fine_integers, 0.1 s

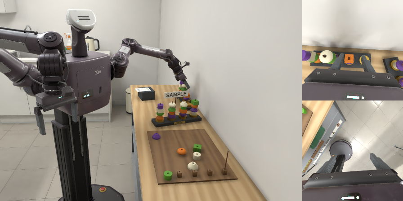R 331 -293 318, 0 0 -100, 0 -100 0, 110. L 213 808 158, 41 40 -82, 70 -72 0, 55. Base. Camera 993 -640 702, -57 73 -38, 78 62 3
33142,-29301,31784,-31412,5,35,11000,21257,80751,15835,-25907,-10487,-8212,5528,0,0,0

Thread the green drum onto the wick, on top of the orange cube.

33149,-29304,31806,-31404,4,17,11000,22574,78237,20233,-26292,-9850,-8317,5528,-7,5,-1
